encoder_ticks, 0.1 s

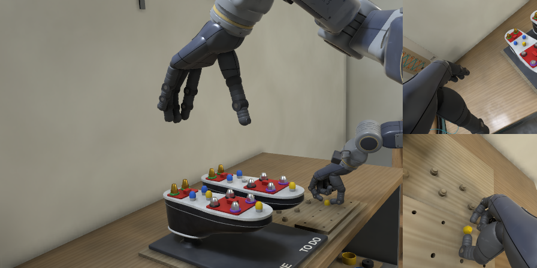R joints 86 46 -103 96 24 -53 35, 476 -335 22, 0 0 -100, 98 -18 0, 13, tips 17 27 107, 18 67 108, 7 44 74, -10 40 66, -21 39 60. L joints -44 102 57 122 -81 -104 -76, 393 265 381, 0 0 -100, -100 0 0, 96, tips 15 12 123, 21 -106 124, 4 -106 125, -13 -107 122, -28 -104 102. Torso joints 675. Base. Camera 2 747 482, 64 -74 -20, -77 -64 -6
3023,2575,881,3140,2325,1445,2450,13,17,27,107,18,67,108,7,44,74,-10,40,66,-21,39,60,1552,3214,2701,3441,1124,868,1178,96,15,12,123,21,-106,124,4,-106,125,-13,-107,122,-28,-104,102,675,0,0,2048

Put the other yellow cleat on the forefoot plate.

3027,2568,874,3131,2317,1455,2449,13,17,28,107,18,67,108,7,44,74,-10,40,65,-21,39,60,1552,3214,2701,3442,1124,868,1178,96,15,12,123,21,-106,124,4,-106,125,-13,-107,122,-28,-104,102,675,0,0,2048
